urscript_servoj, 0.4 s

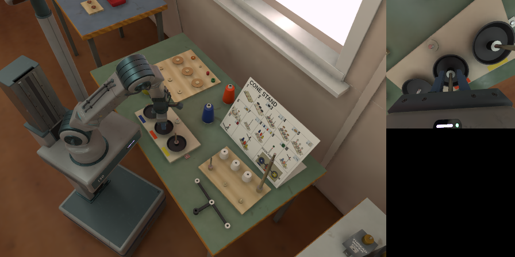R joints -30 40 40 133 -62 28 -94, 212 327 56, 0 0 -100, 59 -81 0, 30. Torso joints 497. Base. Camera 787 -326 1236, -30 49 -82, 85 52 0
servoj([-0.5253, 0.6988, 0.7034, 2.3231, -1.0833, 0.4916, -1.6374])
rq_move(186)
set_torso([0.497])
set_base([0.000, 0.000, 0.0000])

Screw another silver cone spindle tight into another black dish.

servoj([-0.5317, 0.7038, 0.6959, 2.3218, -1.0912, 0.4867, -1.6311])
rq_move(255)
set_base([0.000, 0.000, -0.0005])
